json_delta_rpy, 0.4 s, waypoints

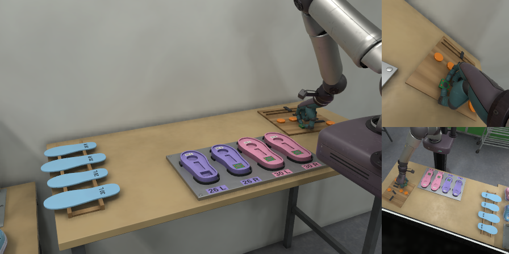R 540 -143 8, 0 0 -100, 100 -10 0, 12, tips 17 28 107, 17 65 108, 6 44 74, -10 40 66, -22 39 60. Base. Camera -457 739 555, 85 -35 -40, -38 -92 -1

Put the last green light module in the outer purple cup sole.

{"arm": {"position": {"x": 0.0, "y": 0.0, "z": 12.0}, "grip": 0.00, "thumb": {"thumb_x": 0.6, "thumb_y": 2.7, "thumb_z": -1.2}, "index": {"index_x": 1.3, "index_y": -4.6, "index_z": -1.2}, "middle": {"middle_x": 0.0, "middle_y": 0.0, "middle_z": -3.0}, "ring": {"ring_x": 0.0, "ring_y": 0.0, "ring_z": -3.0}, "little": {"little_x": 1.0, "little_y": 0.0, "little_z": -3.0}}, "base": {"forward": -0.9, "left": -0.1, "turn_left": 0.0}}
